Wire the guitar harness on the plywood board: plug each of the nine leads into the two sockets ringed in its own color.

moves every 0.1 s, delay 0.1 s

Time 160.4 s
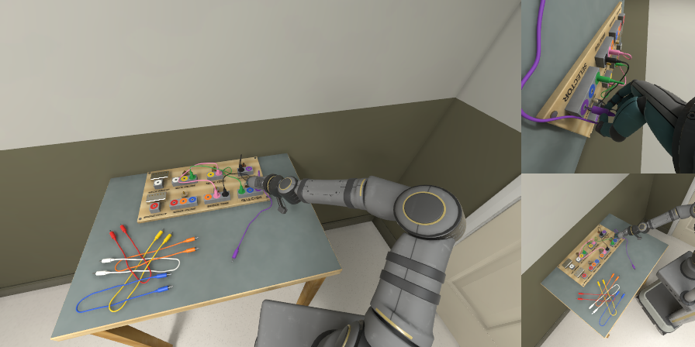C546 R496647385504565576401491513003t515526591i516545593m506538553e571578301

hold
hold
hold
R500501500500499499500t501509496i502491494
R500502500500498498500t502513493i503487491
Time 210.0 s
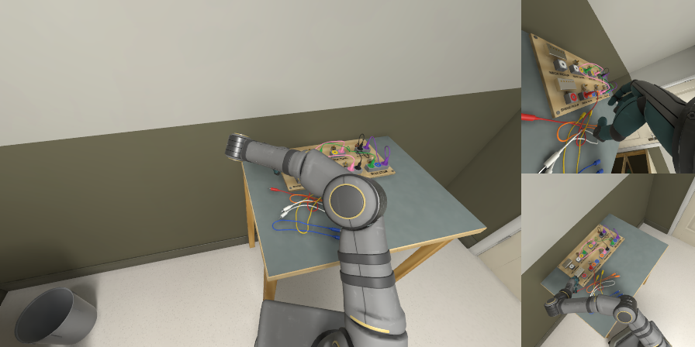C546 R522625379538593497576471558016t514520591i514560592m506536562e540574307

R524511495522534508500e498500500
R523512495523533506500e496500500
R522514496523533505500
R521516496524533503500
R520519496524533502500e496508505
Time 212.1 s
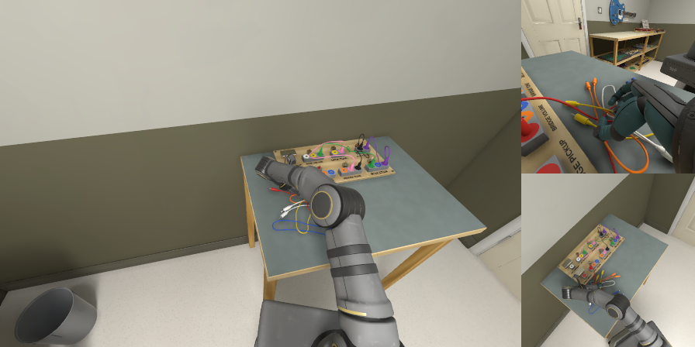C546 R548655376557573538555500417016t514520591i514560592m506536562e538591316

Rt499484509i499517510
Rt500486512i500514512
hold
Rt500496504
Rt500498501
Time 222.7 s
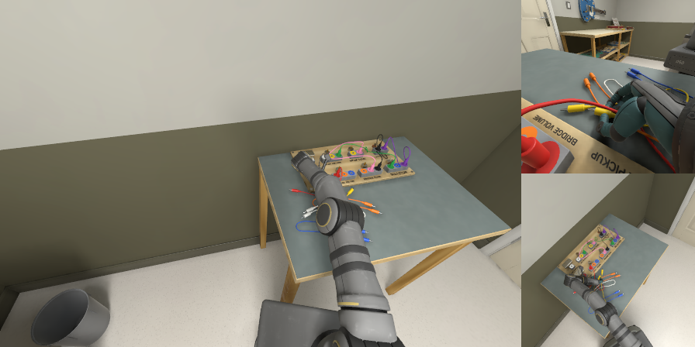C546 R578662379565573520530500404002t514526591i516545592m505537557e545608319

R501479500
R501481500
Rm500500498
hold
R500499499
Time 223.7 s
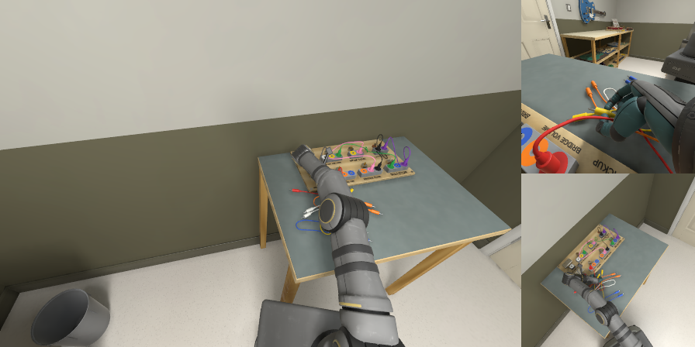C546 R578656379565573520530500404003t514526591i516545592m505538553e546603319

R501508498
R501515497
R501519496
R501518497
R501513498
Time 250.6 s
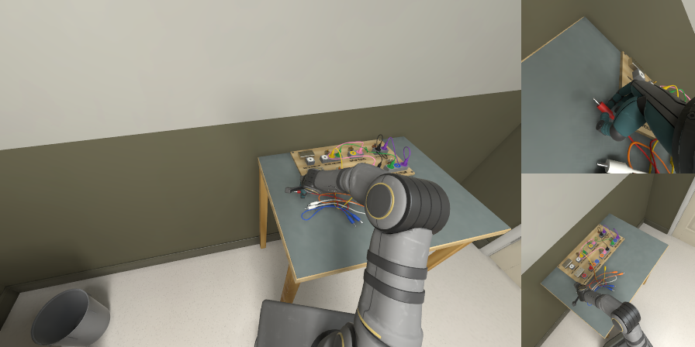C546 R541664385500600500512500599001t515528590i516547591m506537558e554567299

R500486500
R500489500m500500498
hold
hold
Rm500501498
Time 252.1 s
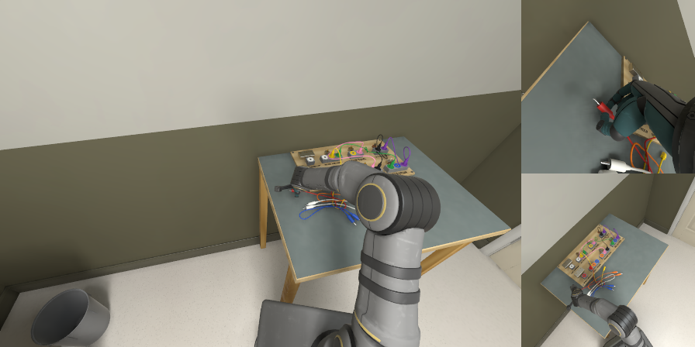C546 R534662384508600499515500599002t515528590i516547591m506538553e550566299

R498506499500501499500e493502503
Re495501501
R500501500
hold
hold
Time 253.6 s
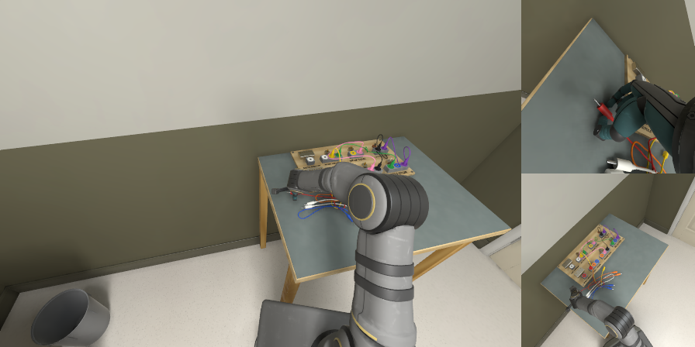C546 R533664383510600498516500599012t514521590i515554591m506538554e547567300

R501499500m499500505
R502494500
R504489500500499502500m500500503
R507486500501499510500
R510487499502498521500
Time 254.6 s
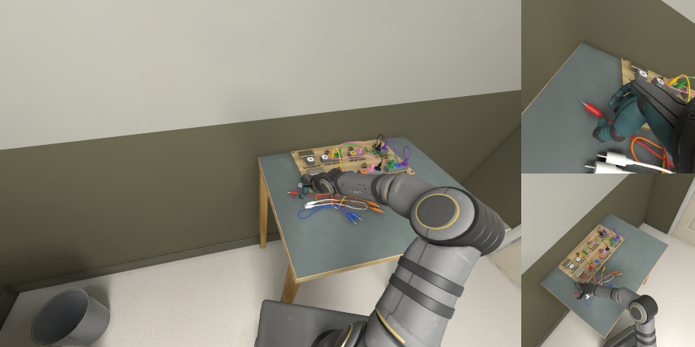C546 R537659383461592501511503599016t514519590i514559591m506536562e572571294

R517490503506499531500
R514493502504499522500
R511496501502499513500e521546485
R506498501501500506500
hold
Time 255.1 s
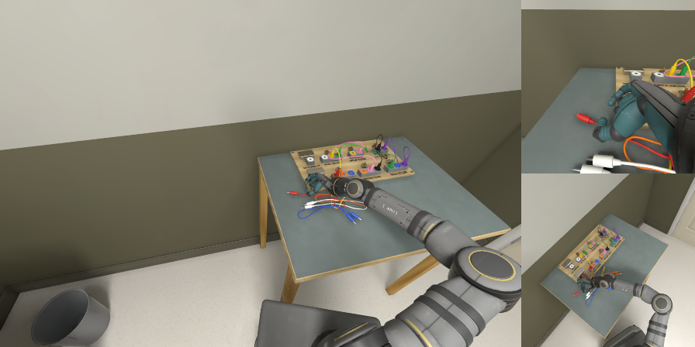C546 R542655384431572506508500600016t514519590i514559591m506536562e599602284

R500500500500500501500
hold
hold
R496502500t500503500i500498500
R491503500500501500500t500502500
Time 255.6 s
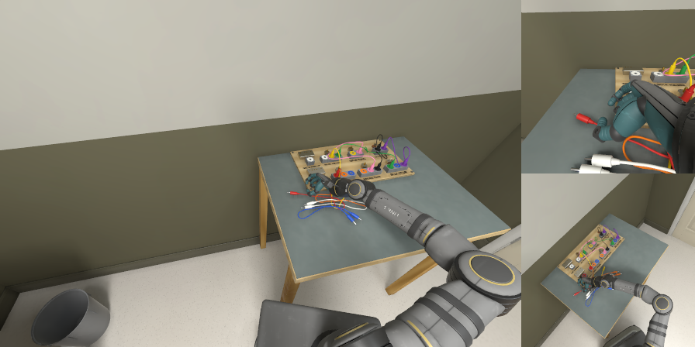C546 R542655384429571506508500600016t514519590i514559591m506536562e600605283

R484506500500503499500t500505499i501495498m500500498
R480509499499505498500t499500500i500499500m499500500
R480511499499505497500t500504499i501496499m500500499
R482512499500505497500t500499501i500502501m500500501
R487513500
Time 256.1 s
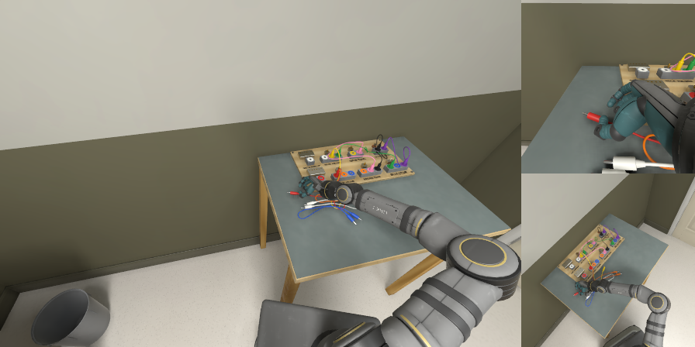C546 R535659384432572509514500599010t514523590i515555591m505536562e596597287

R490513500
R495512500500501500500
R497509500
hold
hold
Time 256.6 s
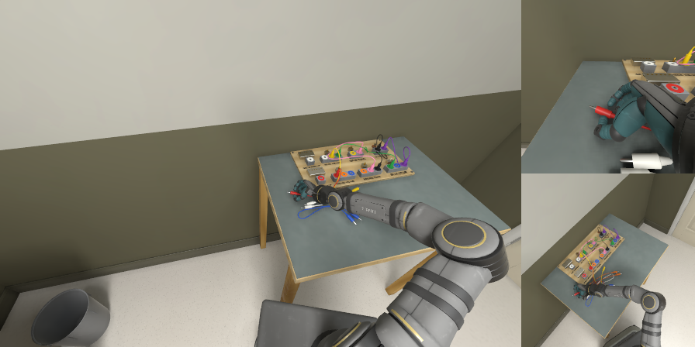C546 R532664384433573511516500599012t514522590i515557591m505536562e590590292

hold
Rt500503500i500498500
Rt500505500i500495500
hold
Ri500495500
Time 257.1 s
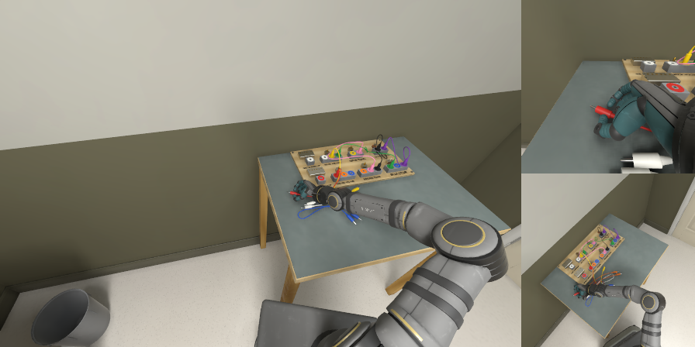C546 R532664384433573511516500599008t515524590i515554591m505536562e590590292

Ri500495500
Rt499497500
Ri500495500
Rt499499500i500499500
Rt500504498i501497498m500500499
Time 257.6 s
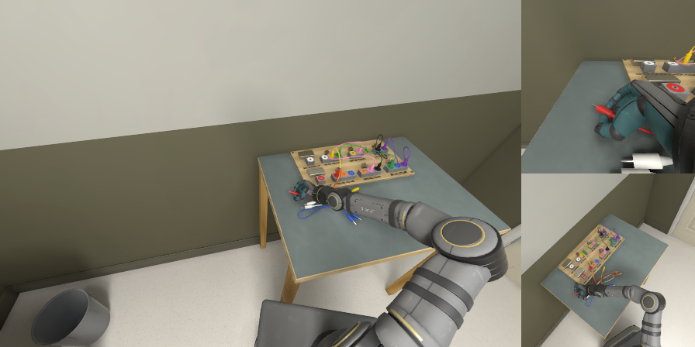C546 R532664384433573511516500599005t515524590i515548592m505536562e590590292

Rt500509497i501494496m500500497
Rt501511496i502491495
Rt500506498i501495498m500500497
Rt500507497i501494497m500500497
R500497500t500507498
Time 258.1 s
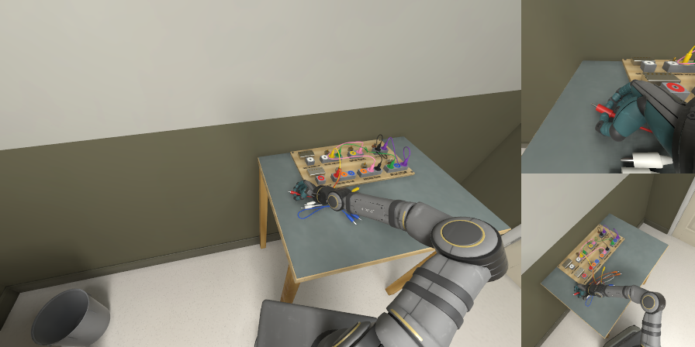C546 R532664384433573511516500599002t515527590i516547591m505537559e590590293

R500494499i501494497m500500497
R500489499
R500485499t501503499i501497499m500500497
R501481500
R500479500i500496498m500500498
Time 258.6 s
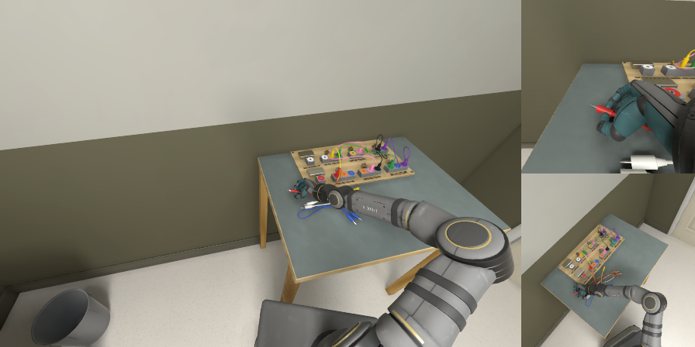C546 R532660383433573511516500599002t514528590i516548591m506537555e590589291

R500485500m500501498
R500492500t501505499i500495498
hold
hold
hold
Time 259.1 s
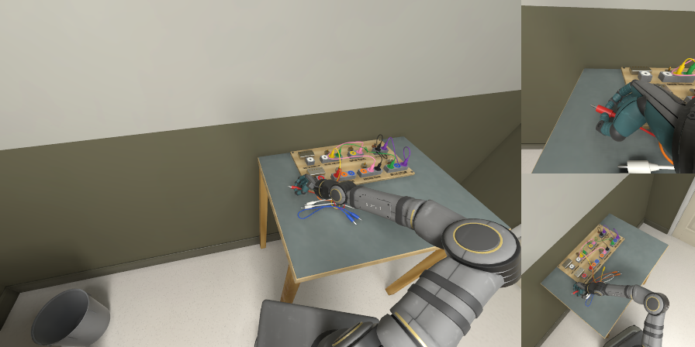C546 R532656383433573511516500599003t515527590i515547592m506538553e590587289

hold
hold
R500499501
hold
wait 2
R501495501498499497500
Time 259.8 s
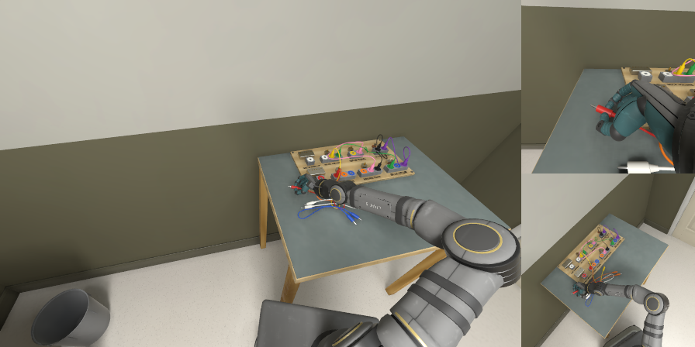C546 R532656384433573511516500599003t515527590i515548592m506538553e591587289

R502489502496498494500
R505479505492495487500e489486503
R508472507489493479500e482481507
R509467509488491471500e471475512
R510466509488490465500t501505498i501494497e463474516
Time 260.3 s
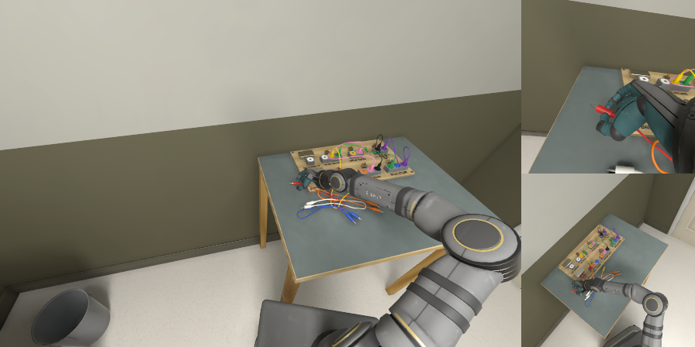C546 R534650385443582502512506599003t515527590i515548592m506538553e587583290

R510468509491490461500t501506497i501493496
R510471509495490459500t501508497i501492496
R511475509500490459500t502509496i502491495
R513479508505489459500t502510495i502491494
R514483508510486461500i502490494
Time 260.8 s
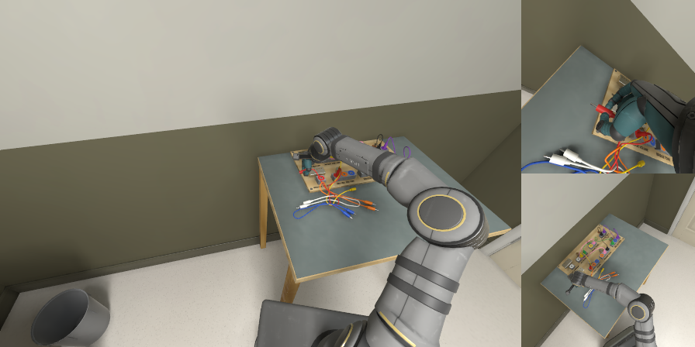C546 R540637388498599486503514599002t515528590i515547592m506538553e571572297

R515487507514483463500t501510495
R515492507517479467500t501508497i501491495
R516496507518477471500t501507497i500492495
R516500506516475476500t501504499i500495497
R516503505514475480500
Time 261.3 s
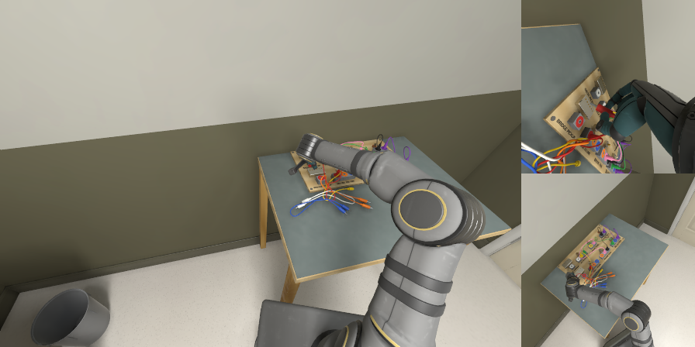C546 R548632393550586513480497598002t515528590i515547592m506538553e561564293

R515505504511475485500
R514506504509475488500
R514509504506474489500
R515511504504472489500
R515515504500471489500
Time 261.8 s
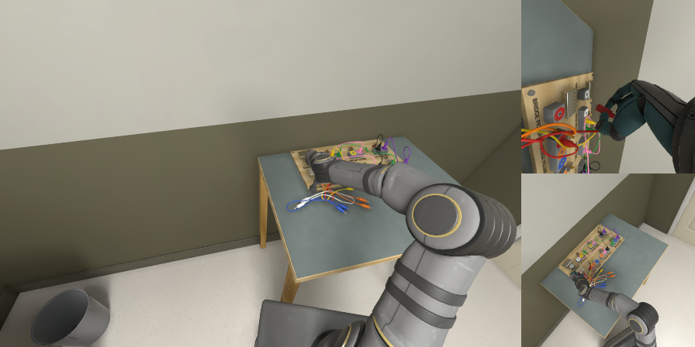C546 R554633395558569544447490584002t516527590i516547592m506538553e565562289

R515519505496471490500
R513523504494475491500
R510525503494482493500
R506522502496490495500
R502516502
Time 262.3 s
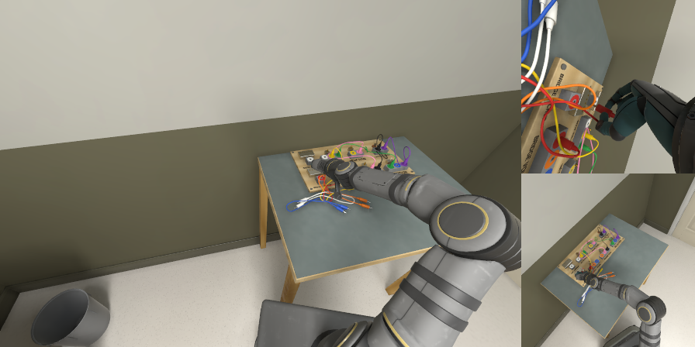C546 R560642398544563564416504554002t516527590i516547592m506538553e577570289

R501509501
hold
hold
hold
R500502500502498497500
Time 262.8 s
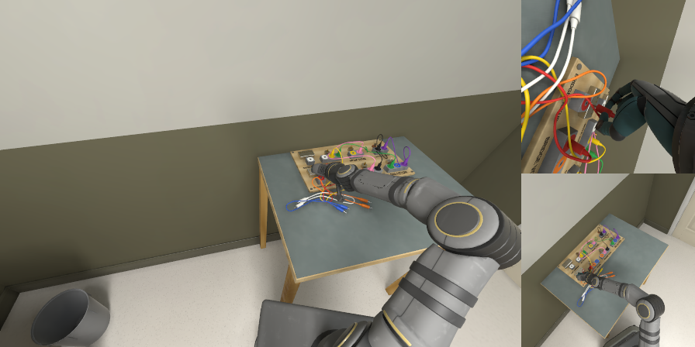C546 R561646398543563565414507551002t516527590i516547592m506538553e578573291

R500503500504497494500
R500504500504497494500
R500504500
R500504500
R500503500
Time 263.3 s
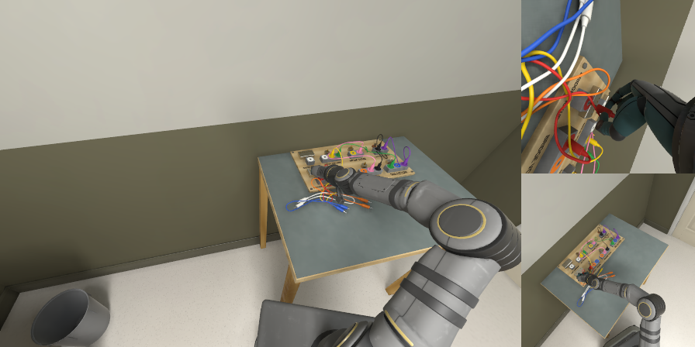C546 R561647398545558568413510548002t516527590i516547592m506538553e580574291

R500503500t500506498
R500502500
hold
hold
hold
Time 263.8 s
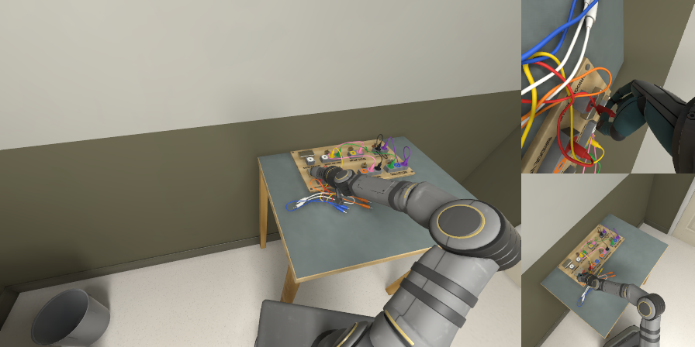C546 R560649398545558569413510548002t515528590i516548592m506538553e581575291

R501501500500502503500t500508496i501491495
R501502500500503505500t501511495i502489494
R501505500
R501507500e508509501
R502510500t502513494i503487492
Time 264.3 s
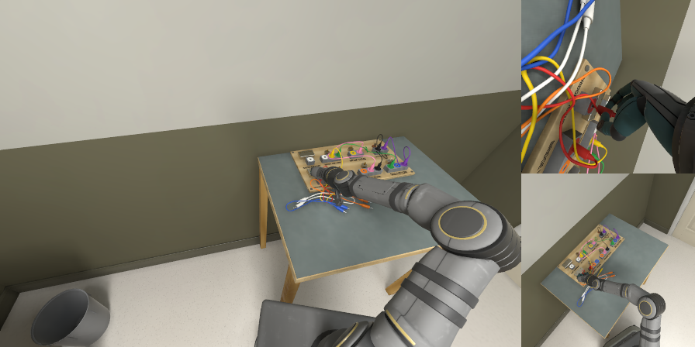C546 R560650398544559568414506550001t514529590i515547592m506538553e582576291

R502510500t503515492i504485490
R502511499t503517490i504483488
R502512499t504519489i505481486
R502512499t505521487i505479484
Ri505479483
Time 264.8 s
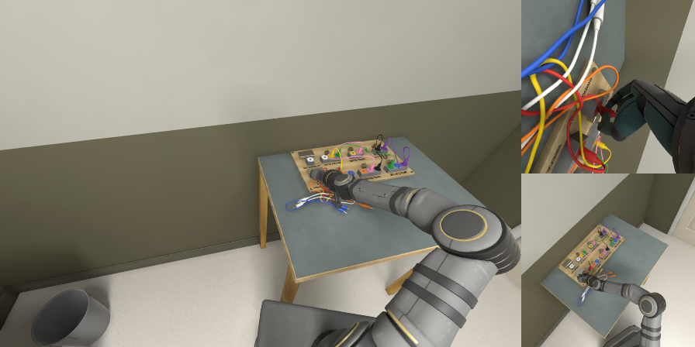C546 R561653399544559568414506551001t513529589i515548592m506538553e584580292

R502505500
R501502500t505522487
R501501500499500500500
hold
hold
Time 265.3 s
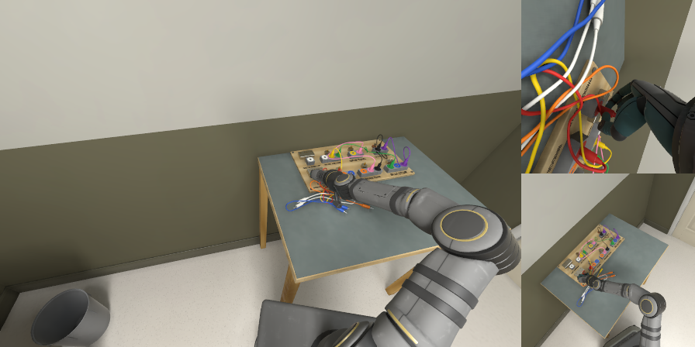C546 R561653398544559568414506551001t513529590i515548592m506538553e584580292

R501501500i505478483
R501500500t504516491i504484488m500500502
R501498500500501500500t502505497i501496495m500500505
R501496500500502502500t501496500i500505499m500498507
R501490500502504505500t500495501i499507500m500499507
R501484500504506508500t500494501i499507500
R501483500504508510500i499504500m500500503
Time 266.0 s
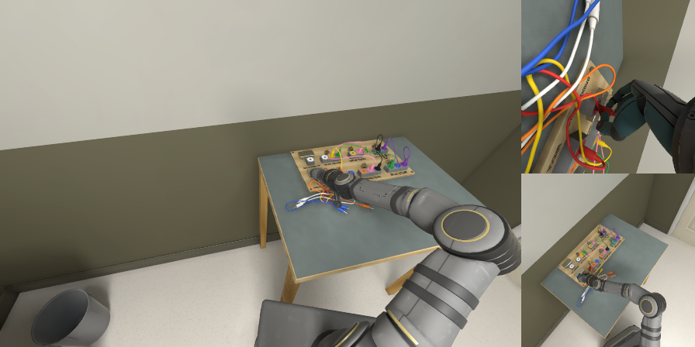C546 R561651398544560567415503553004t515527590i515552591m506536559e584579291

R501486500504507509500t500499500i500501500
R501491501503505506500i500499500
hold
hold
R500500500
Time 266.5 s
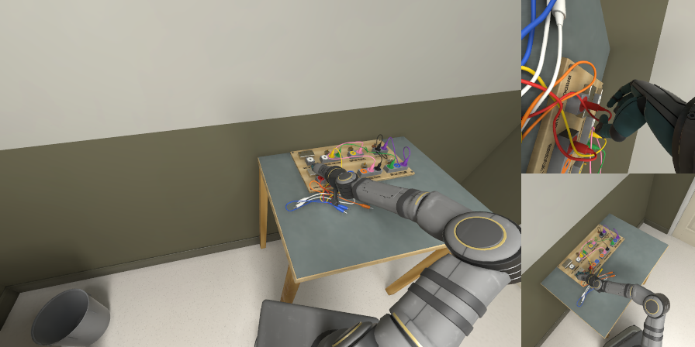C546 R561646398543562566420491560009t514524590i515555592m506536562e587580288

hold
Rt500502500i500497500
R500500499t500504500i500495500
R499500498
Rt500503500i500495500
Rt500502500i500495500
Ri501495500
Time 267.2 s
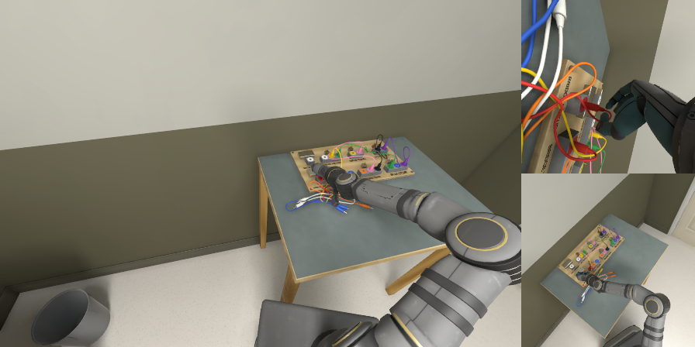C546 R561646398543561566420491560003t514528590i515550592m506536562e587580288

R500500500t500503500i501495500
Rt500503500i501495499
Rt500504500i500495499
Rt500504500i500499500
Rt500499500
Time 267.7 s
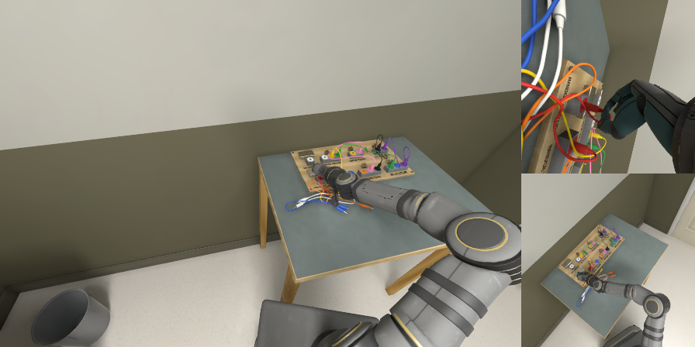C546 R561646398543561566420491560000t514531591i516544592m506536562e587580288

Rt501503498i501496498
R500501500t501504498i501494497m500500498
R501504501t501504498i501495497
R501508501t501505498i501495497m500500497
R501512502t501506497i501494496m500500497
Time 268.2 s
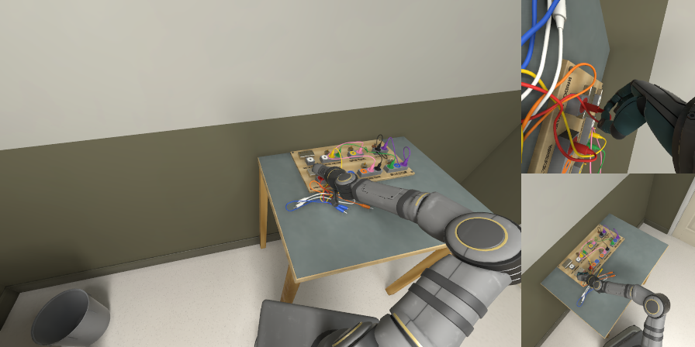C546 R561646398543561566420491560000t514531591i516544592m506536561e587580288

R502515502i501493496
R502517502t502507497m500500497
R502517502
R502517502t503509496i502491495m500500497
R502516502498500501500
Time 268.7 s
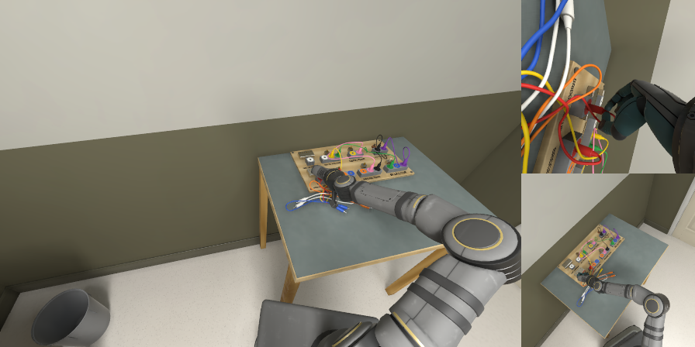C546 R561648399543560567420491560000t513530590i516545592m506536557e588583290

R502510501
R502504501m500501498
R502503501
hold
hold
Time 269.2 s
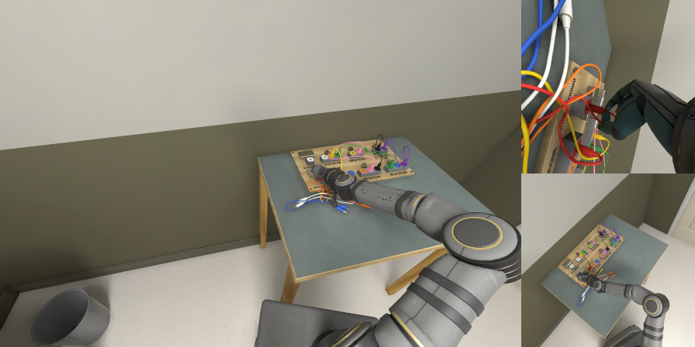C546 R561648399542562566420491560000t513530591i516545591m506537554e588582289

hold
R502502501t502508496i501493497
R502500500t502500498i500501499m500500503
R500497497t501493500i498511500m500500505e502499496
R496492492t501489500i498515500
R490480484t500489501i498514501
R486467477t500494500i499507500m499500505
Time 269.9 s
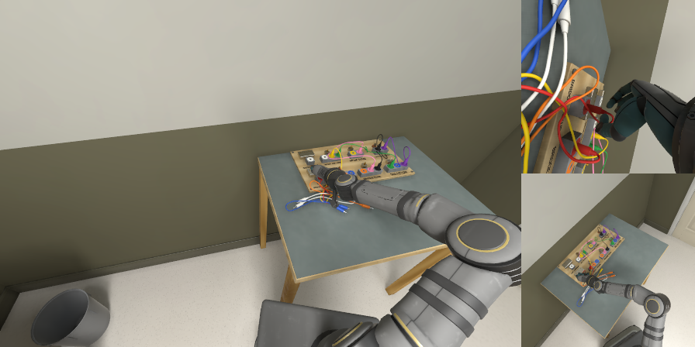C546 R560646397543562566420491560010t514523590i514555591m506537558e588581288

R485456474i500502500
R485451475
R488458482
R492469489
R497483495
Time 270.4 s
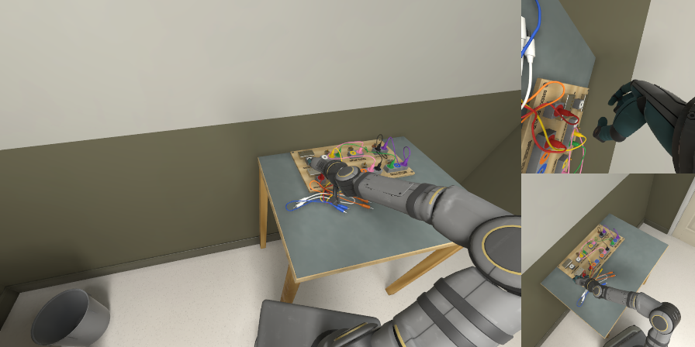C546 R554628387543562566420491560016t514520590i514560591m505537562e579564277

hold
hold
hold
B500499500
B499491500
B498477500
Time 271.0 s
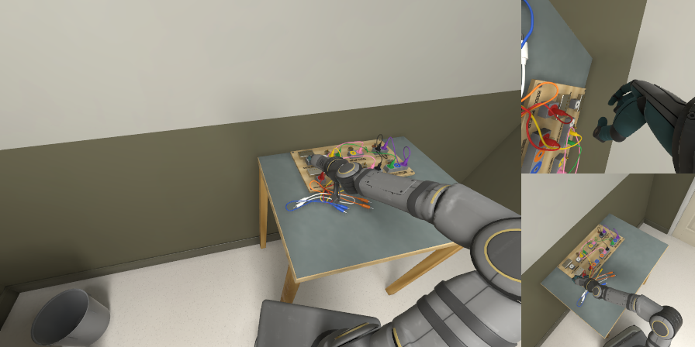C546 R553625386543562566420491560016t514520590i514560591m505537562e576560274

B496461499
B495451499
B495446499
R499500500 B495449500
B495457500
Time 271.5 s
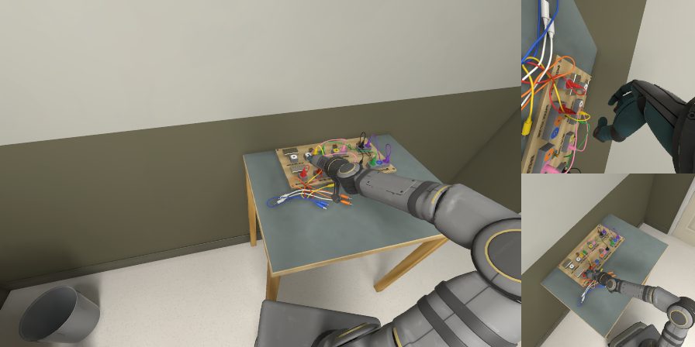C546 R553625386543562566420491560016t514520590i514560591m505537562e576561274

B497470500
B499486500
B506492500
B516487500
B528476500
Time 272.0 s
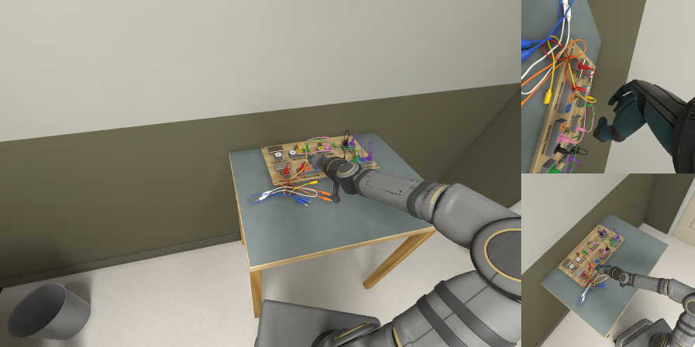C546 R553625386543562566420491560016t514519590i514560591m505537562e576561275

B536467500
B539464501
B538465501
B532471500
B522480500
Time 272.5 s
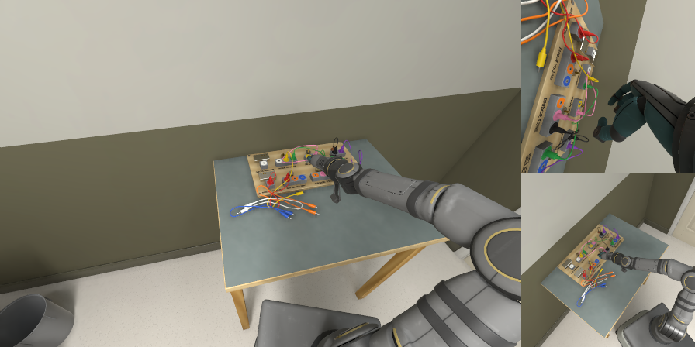C546 R553625386543562566420491560016t514519590i514560591m505537562e575561274

B510491500
hold
hold
hold
hold
